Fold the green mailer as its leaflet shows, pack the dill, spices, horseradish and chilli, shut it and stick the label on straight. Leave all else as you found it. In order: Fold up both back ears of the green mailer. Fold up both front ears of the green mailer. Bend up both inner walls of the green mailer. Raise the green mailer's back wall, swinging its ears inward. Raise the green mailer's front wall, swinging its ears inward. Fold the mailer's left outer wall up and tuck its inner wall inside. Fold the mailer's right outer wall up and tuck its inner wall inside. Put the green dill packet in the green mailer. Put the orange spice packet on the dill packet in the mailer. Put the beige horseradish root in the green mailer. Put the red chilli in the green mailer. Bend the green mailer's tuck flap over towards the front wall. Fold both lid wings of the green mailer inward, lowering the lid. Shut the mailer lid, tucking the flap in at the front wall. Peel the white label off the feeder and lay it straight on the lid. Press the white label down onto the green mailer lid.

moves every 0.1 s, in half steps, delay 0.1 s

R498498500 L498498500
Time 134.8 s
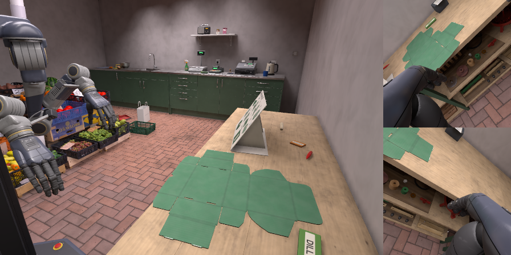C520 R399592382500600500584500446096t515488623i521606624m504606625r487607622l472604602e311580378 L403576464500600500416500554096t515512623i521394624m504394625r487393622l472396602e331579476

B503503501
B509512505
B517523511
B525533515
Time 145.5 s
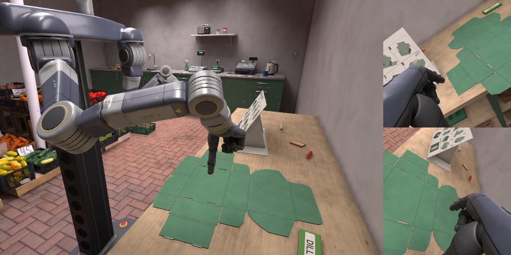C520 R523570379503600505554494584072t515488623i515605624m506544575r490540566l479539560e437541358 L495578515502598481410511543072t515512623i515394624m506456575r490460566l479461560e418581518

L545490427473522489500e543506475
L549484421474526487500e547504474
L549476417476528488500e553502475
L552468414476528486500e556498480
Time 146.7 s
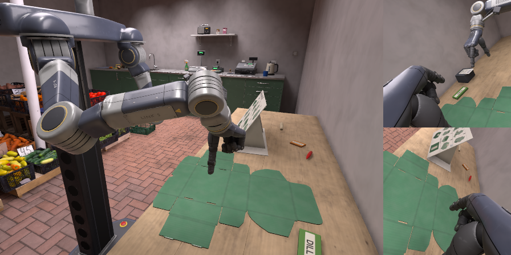C520 R523570378503600505554494584072t515488623i515605624m506544575r490540566l479539560e436541358 L527555459501582442466554577072t515512623i515394624m506456575r490460566l479461560e461576510

L528478454509524485500e568466528
L529488464512520488500e563462532
L529498477516516491500e558460537
L528508489518514491500e554458540
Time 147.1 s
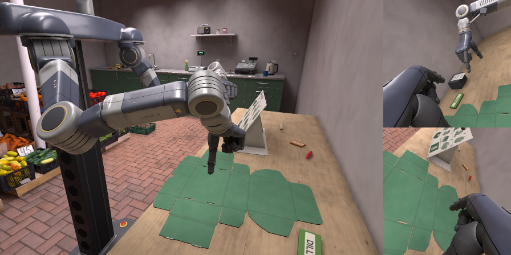C520 R523570378503600505554494584072t515488623i515605624m506544575r490540566l479539560e436541358 L534553451500587451484548586072t515512623i515394624m506456575r490460566l479461560e476568517

L533518500519510493500e550458541
L534524512521506496500e545456543
L533528522523504496500e539454543
L533530530523502498500e533454540
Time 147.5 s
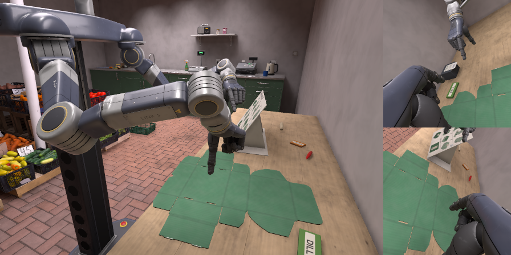C520 R523570379503600505554494584072t515488623i515605624m506544575r490540566l479539560e436541358 L542559453500594466491534594072t515512623i515394624m506456575r490460566l479461560e485558527

L534530537523500498500e528456537
L531528542521498498500e522460534
L529528544518496499500e519464532
L525524543516496501500e515466527
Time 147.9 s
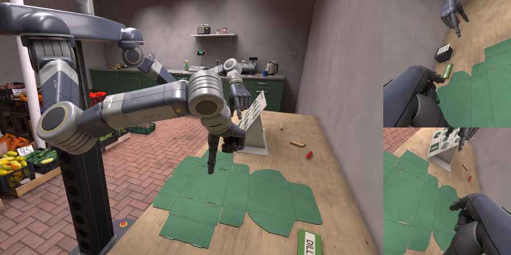C520 R523570379503600505554494584072t515488623i515605624m506544575r490540566l479539560e436541358 L549565462501598480490520598072t515512623i515394624m506456575r490460566l479461560e489551534

L523520543516496501500e512470522
L518516536512496500500e509474518
L511512528508496499500e506482513
L507506519506498499500e505486509
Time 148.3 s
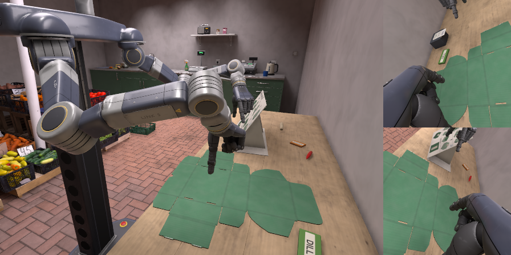C520 R523570379503600505554494584072t515488623i515605624m506544575r490540566l479539560e436541358 L554569470500600491487509599072t515512623i515394624m506456575r490460566l479461560e491545539

L502502511504500499500
hold
hold
hold
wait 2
